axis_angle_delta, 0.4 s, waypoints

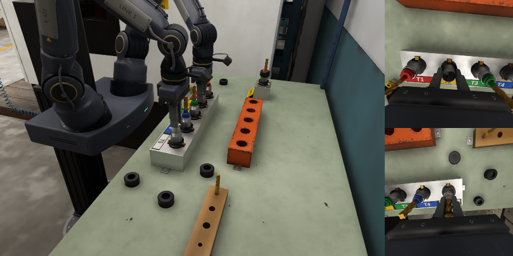R 403 -176 992, 0 0 -100, 1 -100 0, 15. L 401 89 950, -1 0 -100, 0 -100 0, 32. Base. Camera 648 -771 1369, -26 81 -53, 95 32 1

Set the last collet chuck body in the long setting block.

right position: 0.0 0.0 -0.4; rotation: 0.59 0.02 0.80 0.5; gripper: 3.1
left position: 0.0 0.0 -0.2; rotation: -0.96 -0.16 0.22 0.5; gripper: 4.7
base: 0.0 0.0 0.0
